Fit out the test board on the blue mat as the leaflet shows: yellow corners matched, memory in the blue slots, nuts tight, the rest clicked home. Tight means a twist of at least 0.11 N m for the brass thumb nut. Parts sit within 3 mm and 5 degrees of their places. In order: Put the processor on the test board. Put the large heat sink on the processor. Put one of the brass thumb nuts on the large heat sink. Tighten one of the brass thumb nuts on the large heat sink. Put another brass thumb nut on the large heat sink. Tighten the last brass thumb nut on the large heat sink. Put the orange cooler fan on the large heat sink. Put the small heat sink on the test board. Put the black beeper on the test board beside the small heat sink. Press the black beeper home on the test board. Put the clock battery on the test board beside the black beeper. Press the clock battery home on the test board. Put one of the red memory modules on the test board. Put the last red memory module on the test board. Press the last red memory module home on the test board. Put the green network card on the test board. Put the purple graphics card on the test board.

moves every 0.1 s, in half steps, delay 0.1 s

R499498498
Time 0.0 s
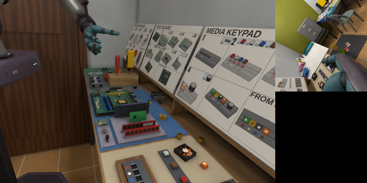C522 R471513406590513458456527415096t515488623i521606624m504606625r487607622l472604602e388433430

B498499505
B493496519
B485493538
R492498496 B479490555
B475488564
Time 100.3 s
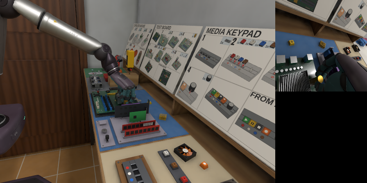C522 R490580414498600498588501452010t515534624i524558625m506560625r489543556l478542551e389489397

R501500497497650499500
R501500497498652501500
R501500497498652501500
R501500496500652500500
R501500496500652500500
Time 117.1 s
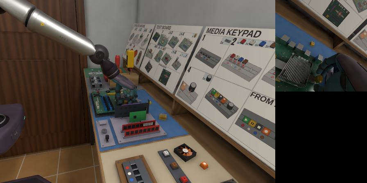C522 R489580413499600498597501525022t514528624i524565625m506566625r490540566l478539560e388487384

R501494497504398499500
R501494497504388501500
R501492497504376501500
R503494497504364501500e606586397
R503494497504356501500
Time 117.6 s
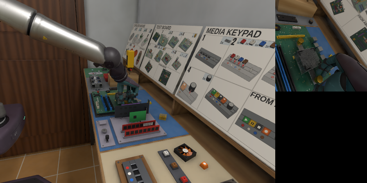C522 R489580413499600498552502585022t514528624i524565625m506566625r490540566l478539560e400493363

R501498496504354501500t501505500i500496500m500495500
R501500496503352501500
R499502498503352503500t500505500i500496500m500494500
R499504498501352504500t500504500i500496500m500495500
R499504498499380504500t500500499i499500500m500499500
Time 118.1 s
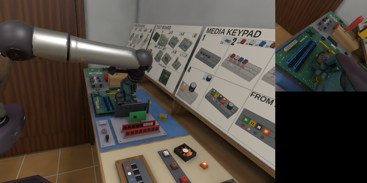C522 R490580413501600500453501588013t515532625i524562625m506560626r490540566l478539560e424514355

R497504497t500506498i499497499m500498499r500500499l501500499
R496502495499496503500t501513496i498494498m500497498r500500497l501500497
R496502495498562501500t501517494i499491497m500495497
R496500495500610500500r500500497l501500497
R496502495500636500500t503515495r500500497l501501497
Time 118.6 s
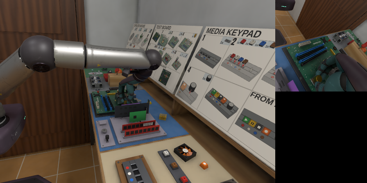C522 R490580413500600500434501576010t514534624i524561625m507559625r490540563l479539557e432522362

R494502495501644502500m499493497
R495500497500648500500r500500497l500500498
R495500497500648500500i498493498l500500498
R493500498500648500500t504515495m500494498r500501497l500500498
R493502498500640500500
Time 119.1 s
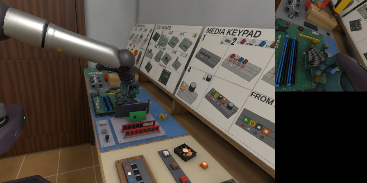C522 R490580413500600499529501596010t514534624i524560625m506558624r490540559l479540553e411502354

R494502500500626500500
R496502499501612497500r500501499l500501499
R496502499501602497500
R496502501501596497500
R496502501500592500500t504515495r499501499l500501499
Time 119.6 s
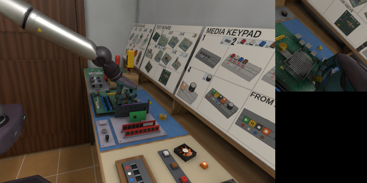C522 R490580413500600499591501542010t514534624i524561625m506558625r490541557l478541552e393488373

R496502501500592500500
R497502503500596500500
R499500503499602498500
R499502503497612499500
R501502502497626499500
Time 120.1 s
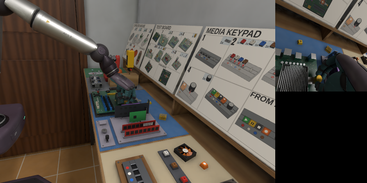C522 R489580413499600500597501476010t514534624i524561625m506558625r490542556l478541551e386487394

R501500502497638499500
R501500502497644499500e565568599
R503500501497646499500
R502500499499646498500
R502502499500648500500
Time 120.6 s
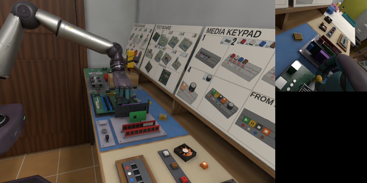C522 R489580413500600500526500403010t514534624i524560625m506558625r490542556l478541551e398501417

R502502499500648500500
R501502497500622500500
R501502497500576500500t506515495i498492497r500501499
hold
R501500496500512500500
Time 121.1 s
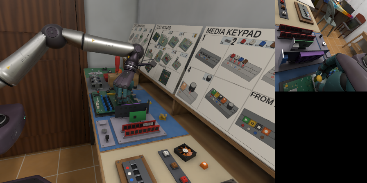C522 R490580414500600500454500411010t515534624i523561625m506558625r490543556l478541551e414516421

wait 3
Rt503512497i499494498m500496499
Rt501504499i500498499m500499499
Rt500499500i500501500m500501500
Rt500497500i500503500m500503500
Rt501496500i500504500m500505500
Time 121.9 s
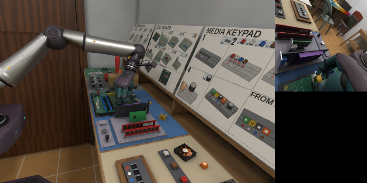C522 R490580414500600499452499412014t514532624i523562625m506560625r490543556l478541551e415517421

hold
Ri500501500m500502500
Rt500499500m500503500r500499502l500499501
R497498499500492500500r500498506l501498505
R497498499500454500500t500499500r500499505l500499504
R497496499501410502500i500501500r500499503l501499506
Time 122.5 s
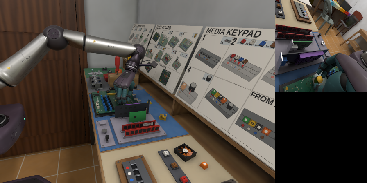C522 R490581413500600499453499412021t515529624i524565625m506565625r490541558l478540552e415517421

R497494499501374502500r500498503
R497492499500358500500r500498503l501499504
R497494497500354500500r500499503l500500502
R495498497500352500500
R495498497500352500500r500501501
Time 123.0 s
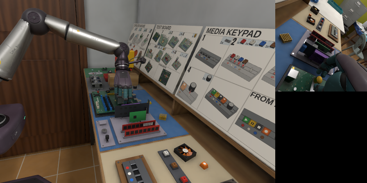C522 R490580413499600500539500408022t515528624i524566625m506566625r490539564l479539559e394497414

R496500499502354499500r500501501
R496498499501366497500r500501501
R497498499501380497500
R499496498501390497500
R501496496501398497500
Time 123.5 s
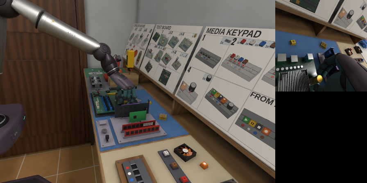C522 R489580413498600500598502479022t515528624i524566625m506566625r490540566l478539560e387487394

R500496494501404497500
R500496494501406497500
R501496496502404499500
R501494497504400499500e551526383
R501494497504394499500
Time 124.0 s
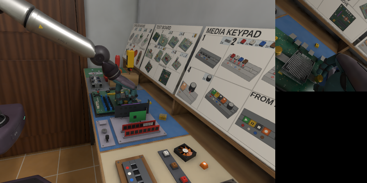C522 R489581413499600498592502540022t515528624i524566625m506566625r490540566l478539560e391487378

R501494497504380499500
R501494497504366501500
R503494497504358501500
R503496497505354503500t500504500i500493500m500496500
R501498496503354501500i500491500
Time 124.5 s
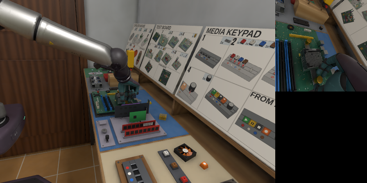C522 R490580413500600498520502598022t515528624i524566625m506565625r490540566l478539560e412503355

R501502496503352501500i500496500
R499504496501352502500t500499500m500496500
R499506498501368504500m500497501
R497506499499412504500t500503499i499497499m500501500
R497504497499472503500t500510497i499494498m500500499r500500498l501500498
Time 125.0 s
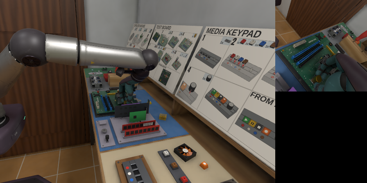C522 R490580413501600500433501574014t515531624i524562625m506558624r490540566l478539560e430520361

R496502495498544501500t501516495i499491497m500498498r500500497
R496500495498598501500i499490497r500500497l501500497
R496500495498630501500r500500497
R496502495499644503500t504514496i498492498r500500497l501500497
R494502495500648500500m500496498r500500497
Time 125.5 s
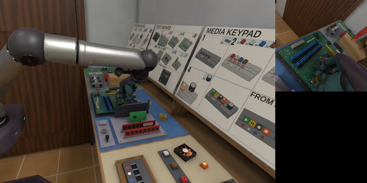C522 R490580413501600500453500588010t513534623i524560625m506558623r490540562l479539556e426516357

R494500495500648500500r500500497l500500498
R495502497500648500500r500501497l500500498
R495502497500644500500
R493502498500630500500t505514495m500495498r500501498l500501498
R493502498501616497500
